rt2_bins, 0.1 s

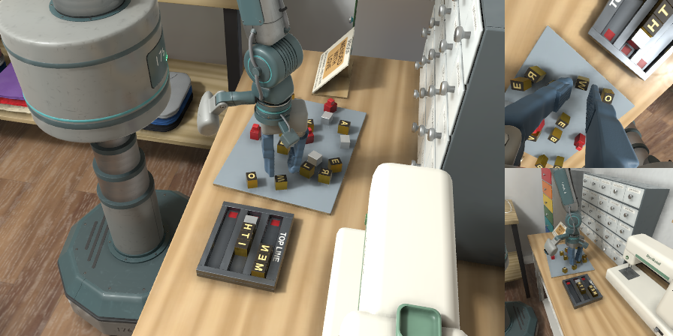R 444 -284 822, 1 -1 -100, -98 -17 0, 28. Camera 489 -1059 1581, -8 71 -70, 100 9 -2

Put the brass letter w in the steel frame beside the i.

0 128 128 127 128 128 128 175
